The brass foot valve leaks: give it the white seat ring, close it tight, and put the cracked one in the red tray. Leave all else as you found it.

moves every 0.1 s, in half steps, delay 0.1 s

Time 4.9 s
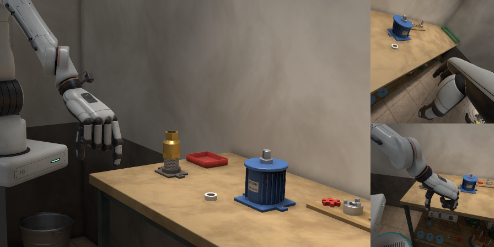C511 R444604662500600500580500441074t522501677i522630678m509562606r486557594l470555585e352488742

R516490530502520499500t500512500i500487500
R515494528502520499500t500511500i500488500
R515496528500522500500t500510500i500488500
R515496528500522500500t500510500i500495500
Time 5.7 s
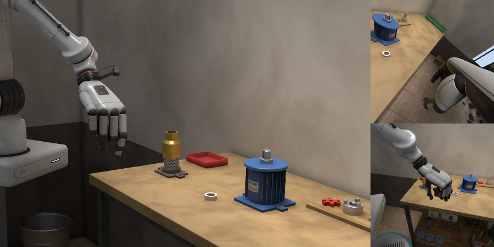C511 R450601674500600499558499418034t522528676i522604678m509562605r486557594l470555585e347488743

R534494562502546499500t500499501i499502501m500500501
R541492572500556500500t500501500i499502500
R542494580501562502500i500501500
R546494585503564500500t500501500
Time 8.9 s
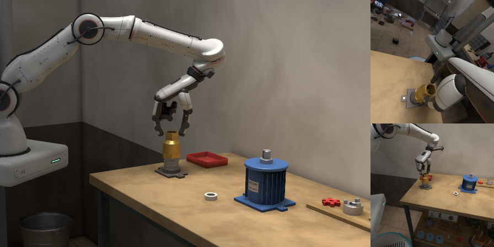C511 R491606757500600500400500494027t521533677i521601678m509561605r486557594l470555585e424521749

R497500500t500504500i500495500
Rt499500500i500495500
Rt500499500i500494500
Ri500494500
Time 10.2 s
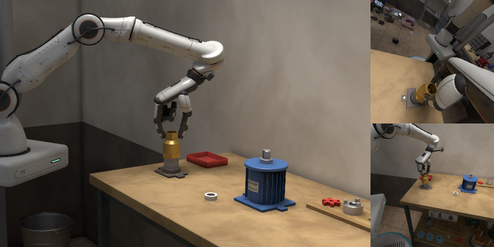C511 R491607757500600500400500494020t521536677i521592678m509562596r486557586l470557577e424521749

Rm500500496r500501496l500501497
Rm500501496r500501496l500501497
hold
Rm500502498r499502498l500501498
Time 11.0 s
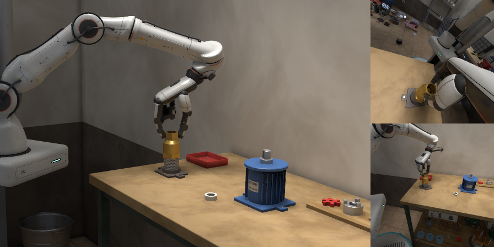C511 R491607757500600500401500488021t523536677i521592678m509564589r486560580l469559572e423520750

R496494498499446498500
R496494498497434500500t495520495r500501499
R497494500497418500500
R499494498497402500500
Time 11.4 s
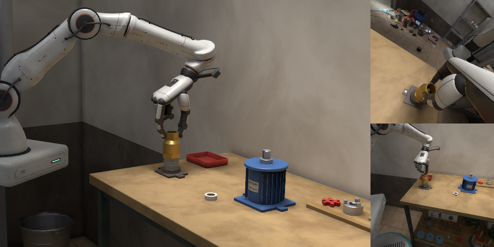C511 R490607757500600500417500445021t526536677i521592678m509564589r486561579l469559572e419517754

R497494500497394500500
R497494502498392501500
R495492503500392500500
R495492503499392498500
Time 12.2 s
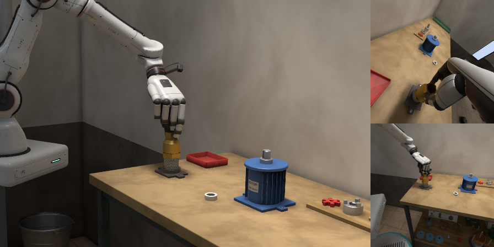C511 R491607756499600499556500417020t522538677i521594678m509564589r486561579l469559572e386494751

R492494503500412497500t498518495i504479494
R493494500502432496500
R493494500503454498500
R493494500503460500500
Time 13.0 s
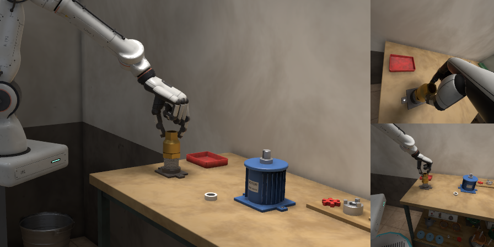C511 R491607757500600499600500492019t519539676i522595678m509564589r486561579l469559572e370489741

R494496499503474500500
R494496499503476500500
R494496499501476502500
R494496499501474502500
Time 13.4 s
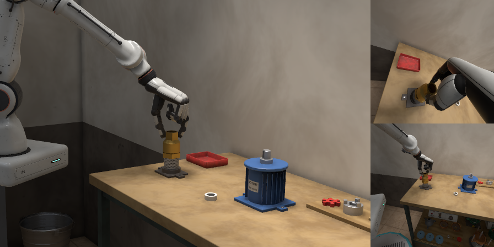C511 R491607757500600499599500512019t519539676i522595678m509564589r486561579l469559572e370489740

R494496499501474502500
R494496499504474502500t503516496
R494496499504470502500
R494496499502464503500
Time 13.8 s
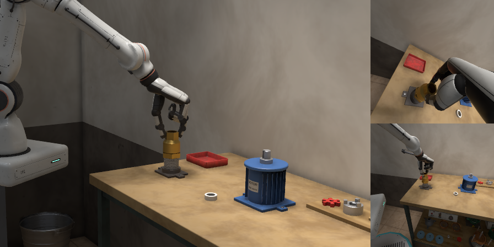C511 R491607757500600498596500530019t520539676i522595678m509564589r486561579l469559572e372489740

R494496499501462502500
R494496499503460500500
R494496499504462502500
R494496499502450503500
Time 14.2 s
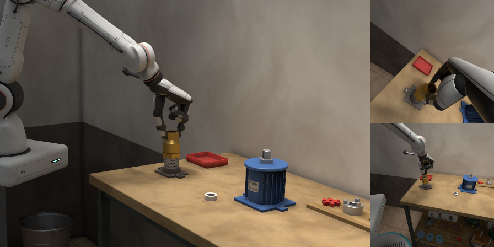C511 R491607757501600499581500559019t520539676i522595678m509564589r486561579l469559572e376490738

R494496499501434504500
R496498501501422504500
R494498499501412504500
R494498499502400506500
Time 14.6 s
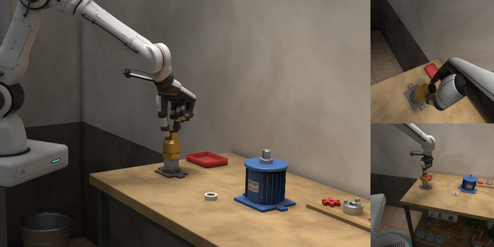C511 R491607757502600498549501587020t520539676i522595678m509564589r486561579l469559572e387494736

R494498499502398506500
R494498499499398506500t505517496
R496498501499416506500
R496498501499438506500
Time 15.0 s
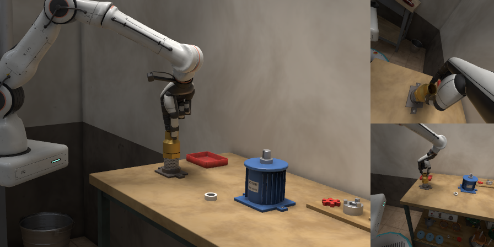C511 R491607757502600500466501594020t520537677i522593678m509564589r486561579l469559572e407504734

R494498499498468504500
R494498499498488504500
Rt504520495i502481494
hold
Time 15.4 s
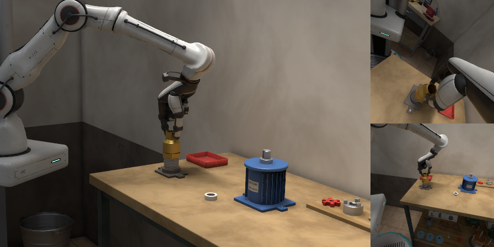C511 R491606757501600500446500584021t520537677i522593678m509564589r486561579l469559572e414510736

Rt503516496i502484496
R499494498500504500500t501506499i501494499
R502492499500506500500t501500500i501500500
R502494499500510500500t501499500i501501500
R500494500500512500500t500498500i500501500
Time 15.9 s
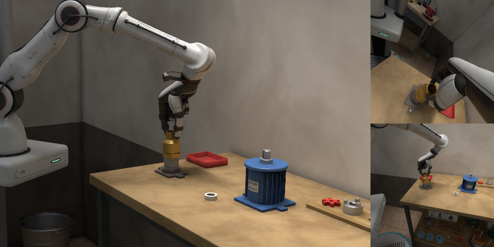C511 R491606757500600500447500585022t520536677i521594678m509564589r486561579l469559572e414510736

R496496498500522500500t500497500i500501500
R493498497500534500500t500495500i500505500m500499502r500499501l500499501
R493498497500552497500t501493500i500510499m500499507r500498506l501498505
R497498500500570497500t501495500m500499508r500498505l502496506
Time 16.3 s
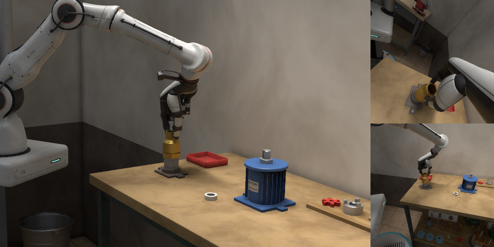C511 R491606757499600499462500593027t520532677i522597678m509564590r486560579l469559572e411508735

R497496500502588496500i500504500m500500509r500498509l501498507
R497496500502600496500m499499508
R494494499501600494500m499499506r500499506l500500503
R496496498501598494500m500499504l501500502
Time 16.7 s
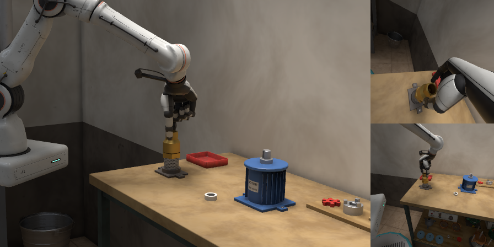C511 R491606757498600499523501597035t521528677i522605678m509562602r486557589l469556580e397498734

R496496498501584494500i499500500m500500502r500500503l501500502
R496496498499566496500l501500503
R496496501498552494500t500501500
R497498500499550496500
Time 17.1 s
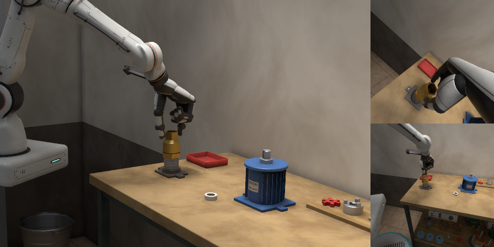C511 R491606757498600501576501566035t521527677i521605678m509562605r486557593l470555583e380491737

R496498501498544497500
R497496500499534498500
R498496501499528498500
R498498501499526498500
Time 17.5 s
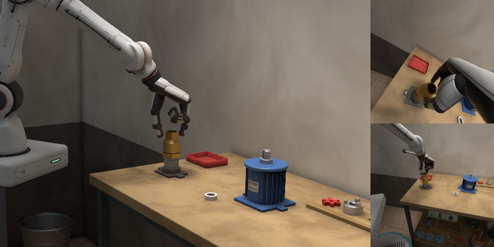C511 R491606757499600500593501538034t521528677i521605678m509562605r486557594l470555584e373489739

R497498500499526498500
R497498500499526498500
R497498500499526498500
R498498501499526498500
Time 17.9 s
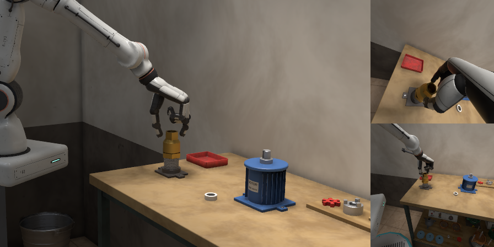C511 R491606757499600501598500521034t521528677i521605678m509562605r486557594l470555584e370489740

R497498500498526501500
R497498500498528501500
R499498498499530498500
R499498498499528498500
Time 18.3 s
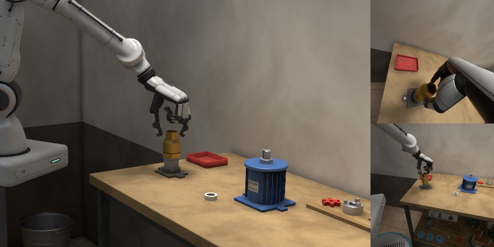C511 R491606757499600500600501498034t521528677i521605678m509562605r486557594l470555584e369489741

R499498498500528500500
R499498498500528500500
R497500500498530501500
R497500500498542501500
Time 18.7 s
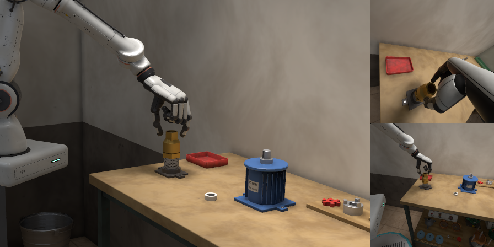C511 R491606757500600501597500477034t521528677i521605678m509562605r486557594l470555584e370489742

R499498498500562500500
R499498498499576498500
R499500498498588501500i500499500
R497502500498598501500
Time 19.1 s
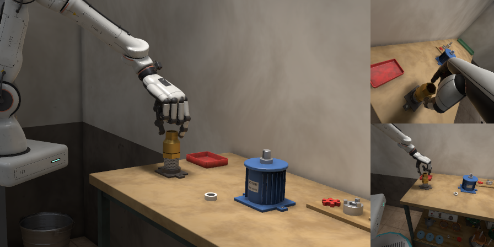C511 R491606757501600501579500439034t521528677i521605678m509562605r486557594l470555584e375490745

R498502501500600503500
R497502500500602503500
R497504500500602503500
R496504501501602504500
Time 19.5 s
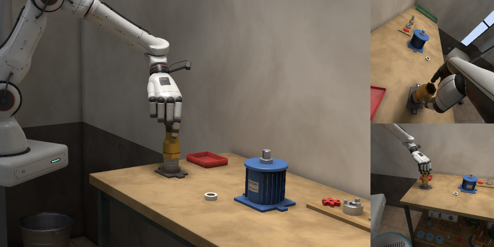C511 R491606757502600500515500401034t521528677i521605678m509562605r486557594l470555584e392497754

R496504501502604503500
R496504501502604503500
R496504501504604502500
R496504501504602502500t500502500i500497500
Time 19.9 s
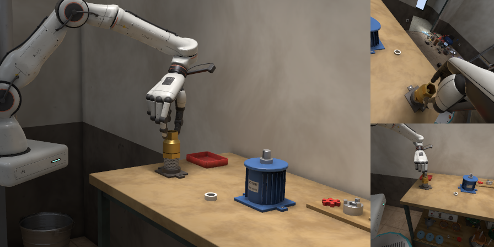C511 R491606757501600498442500419034t521528677i521605678m509562605r486557594l470555584e411510757

R497502500504594502500t500505500i500495500
R497502500506584501500t500505500i500495500
R496500501504566499500t500505500i500494500
R496500501504548499500t500504500i500494500
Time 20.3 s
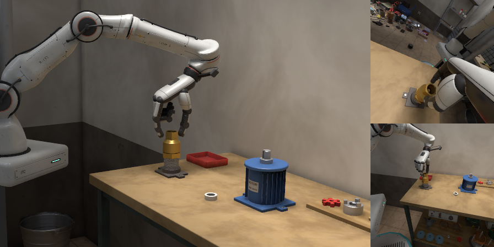C511 R491606757500600498403500476028t521532677i522601678m509562605r486557594l470555584e422520752

R496500501504526499500t500499500i500494500
R497498500504506499500i499494500
R498498501503496500500i499494500
R498498501503492500500i500494500
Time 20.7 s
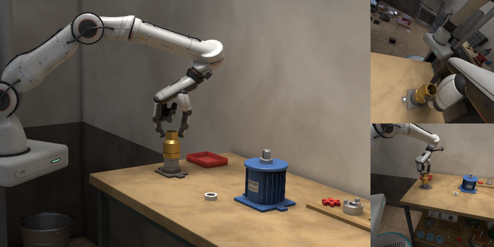C511 R490606757500600499400500498025t521532677i522594678m509562605r486557594l470555584e423520749

R497498500501476502500t500503500i500496499
R497496500500456500500t501511498i502489497m500500497r500500498l500500498
R497498502499430498500t501518496i503482494m500499495r500500496l501500496
R497496502500406500500t500520495i503479493m500500495r500500496
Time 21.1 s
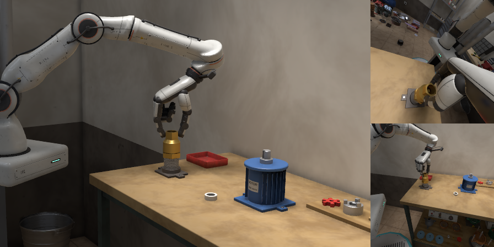C511 R490606757500600500402500481022t522534677i522592678m509562605r486557593l470555584e422520751

R497496502498394501500m500500495r500500496l501501496
R495494503497394500500m500500496r500500496l501501496
R493494505497392500500i503480494m500500496r500500496
R493494505498392501500m500500496r500501496l500501497
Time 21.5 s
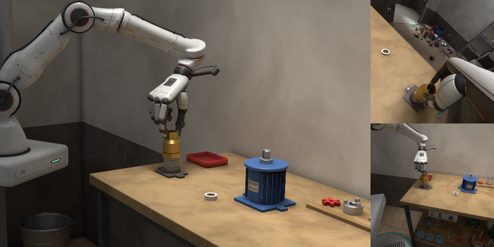C511 R490607757500600500441500420020t523535676i521591678m509562598r486557588l470556578e412510757

R493494505500394500500m500500496r500501496l500501497
R492492503499396498500m500500496r499501496l500501497
R492492503499396498500t497517496m500501496r499501497
R492492503500398500500t499518496r499502498l500501498
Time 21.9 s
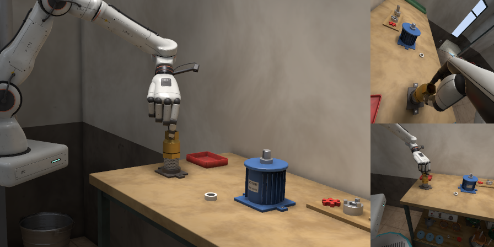C511 R490607756499600500516500401020t524536676i521592678m509562593r486558583l470558574e393498754

R493492500502400499500m500502498r500502498
R493494500502402499500
R492492499500416497500r500502499l500501499
R492492499502440496500
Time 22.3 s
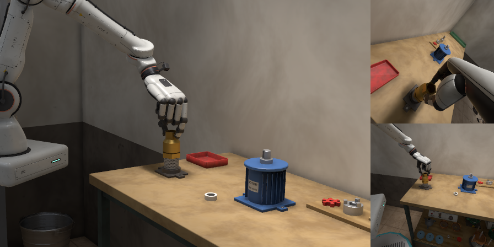C511 R491607756499600499580500439020t524538676i521594679m509564589r486559580l469559572e376490746

R493494500503454498500
R494494499503458500500
R493494497501458502500
R493494497502464499500
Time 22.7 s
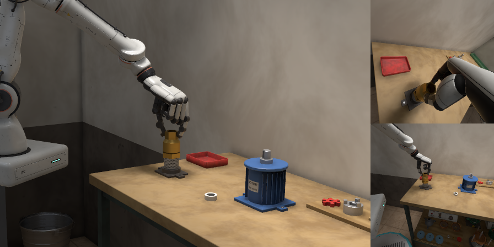C511 R491606756500600499596500472020t524539676i521595679m509564589r486561580l469559572e370489742

R493494497502468499500
R493494497503472500500
R495494496501474502500
R493494497501474502500
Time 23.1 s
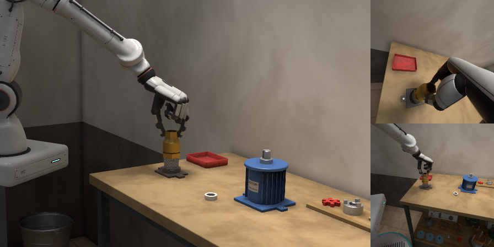C511 R491606756500600499600500498020t524539676i521595679m509564589r486561580l469559572e369489741

R495494496501472502500
R495494496501472502500
R495494496500472500500
R495494496500468500500
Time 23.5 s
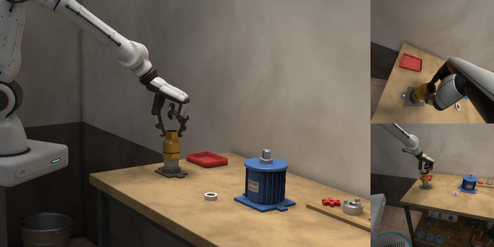C511 R491606756500600499598501521020t524539676i521595679m509564589r486561580l469559572e371489740

R495494496501464502500
R496496498503464500500
R496494498503464500500
R497494495501462502500
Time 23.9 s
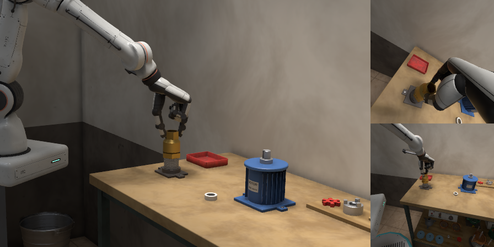C511 R491606756500600499589500545020t524539676i521595679m509564589r486561580l469559572e374490739

R498494497501454502500
R498496497501438502500
R498496497501424502500
R499494498500414503500
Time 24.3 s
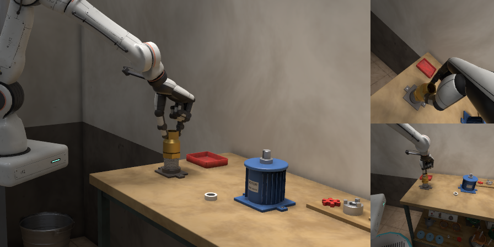C511 R491606757501600499573500569020t523539676i521595679m509564589r486561580l469559572e382492736

R499494498500404503500
R499496498501400504500
R499496498499396506500
R498494501499406506500
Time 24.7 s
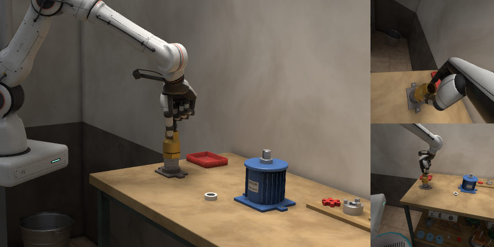C511 R492606757502600500504500600020t523538676i521594679m509564589r486561580l469559572e400500734

R498494501499420506500
R499494498498448504500
hold
hold
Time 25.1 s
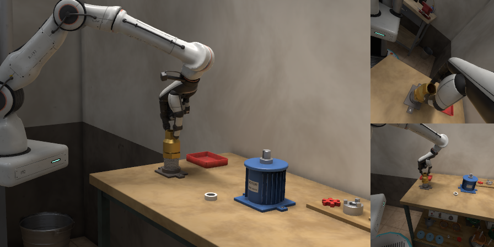C511 R492606757501600500451500587020t523537676i521594679m509564589r486561580l469559572e414510736

R499494498t501516496i503479494
R497494500t501508498i502490497
R497494502500504500500t500499500i500501500
R497496500500508500500
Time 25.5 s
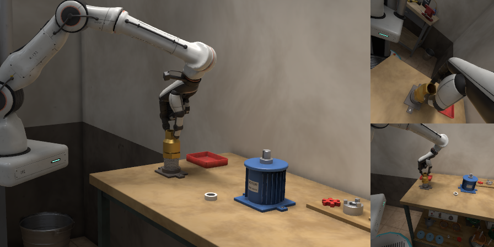C511 R492606758500600500448500585021t523537676i521594678m509564589r486561580l469559572e415511736

R496496498500512500500t500499500i500502500
R495496496500522500500t500499500i500502500
R493498497502534499500t500497500i500503500
R493498497500554497500t500492500i500509500m500501504r500498506l500499502
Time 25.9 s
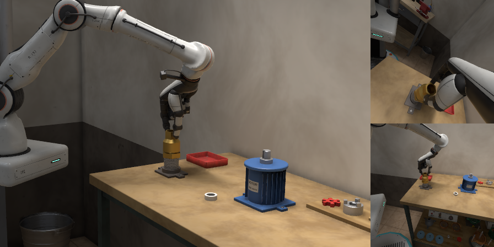C511 R491605757499600499454500589024t523535677i521596679m509564589r486561580l469559572e413509735

R496498498500572497500t499493500m500497510r500498505l501497508
R496496498500588497500t499497500m500497511r500496506l501498505
R496496498502596496500m500499510r500498507l501498508
R496496501501600494500r500499506l501499506
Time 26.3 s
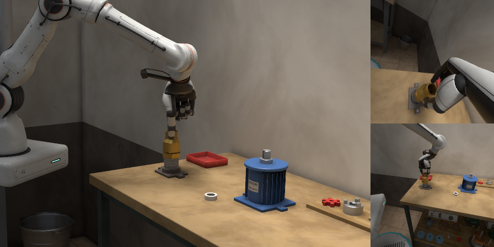C511 R491606757498600499506501600034t522528677i521605679m509561599r486558586l469557578e401500734

R496496498501598494500r500501505
R496496498501582494500m499500502r500500503l500500502
R496496498499566496500
R497496500499552496500m500500501
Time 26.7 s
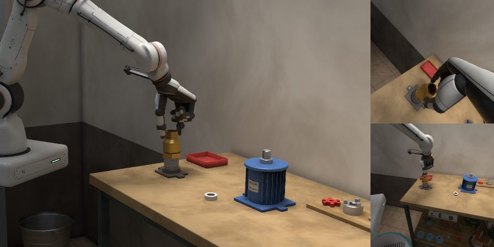C511 R491606757498600500569501573034t522528677i521605679m509562604r486557593l470556584e383492736

R497496500498548497500
R496498501498546497500
R497498502498538497500
R497498500498530497500
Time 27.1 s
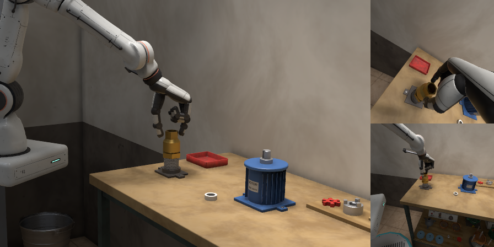C511 R491606757499600501591501542034t522528677i521605679m509562605r486557593l469556584e374489739

R500496500499526498500
R497498500499526498500
R497500500499526498500
R497498500499526498500
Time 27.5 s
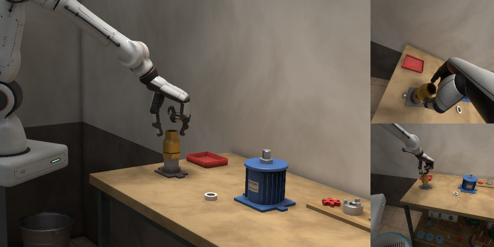C511 R491606757499600500598501521034t522528677i521605679m509562605r486557593l469556584e370489740

R498498501500526500500
R497498500498528501500
R497498500497530500500
R499498498499530498500
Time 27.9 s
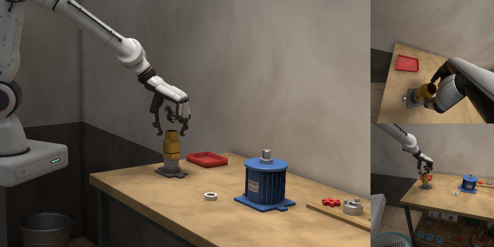C511 R491606757500600501600500503034t522528677i521605679m509562605r486557593l469556584e369489741

R499500498500530500500
R499500498498532501500
R499498498497532500500
R497498500499532498500
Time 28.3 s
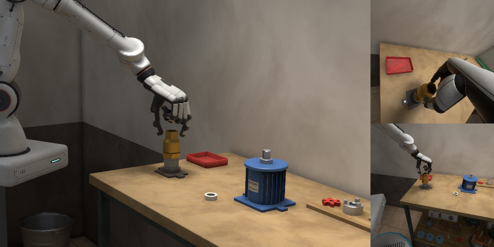C511 R491606757500600501598500480034t522528677i521605679m509562605r486557593l469556584e370489742

R497498500500550500500
R499500498500576500500
R500500500498590501500
R498500501498596501500
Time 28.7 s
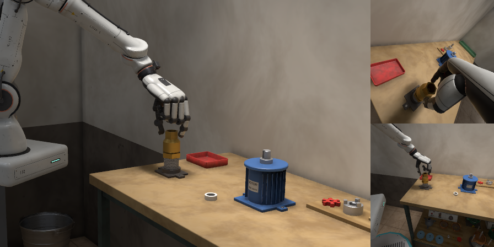C511 R491605757501600501581500441034t522528677i521605679m509562605r486557593l469556584e374490745

R497500500500598503500
R497502500500600503500
R497504500500606503500
R496504501501608504500
